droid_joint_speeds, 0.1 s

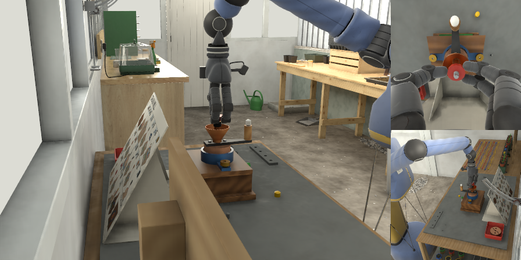R joints 123 24 -118 99 -72 27 84, 784 -92 219, 0 0 -100, 22 98 0, 28, tips 0 -28 158, 15 23 160, -15 23 160. Torso joints 593. Base. Camera 1203 888 487, -33 -91 -27, -94 34 -1

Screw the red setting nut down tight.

[0.09, 0.01, 0.05, -0.01, -0.09, 0.09, -0.03, 0.73, 0.000, 0.011, -0.011, 0.000, 0.014, 0.001, 0.000, 0.014, 0.000, 0.001, 0.000, 0.000, 0.00]
